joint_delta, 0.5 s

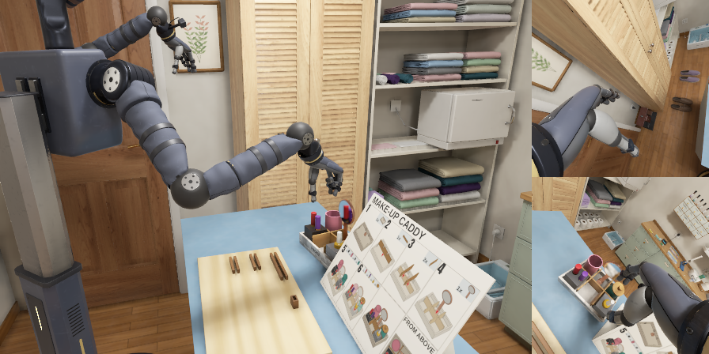R joints -18 42 48 96 -132 72 173, 361 -651 233, 1 -1 -100, 92 -40 1, 64, tips 15 8 124, 24 87 125, 6 87 126, -10 40 66, -22 39 59. L joints 103 20 -71 87 67 -98 61, 589 42 577, 0 0 -100, -100 0 0, 96, tips 15 12 123, 21 -106 124, 4 -106 125, -13 -107 122, -28 -104 102. Torso joints 916. Base. Camera -603 -1008 632, 82 47 -32, 49 -87 -3

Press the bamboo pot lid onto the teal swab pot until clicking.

R518462516546471548497532t500480499i500519499m500520500r500500500l500500500 L499501500501500501500500 B500500500
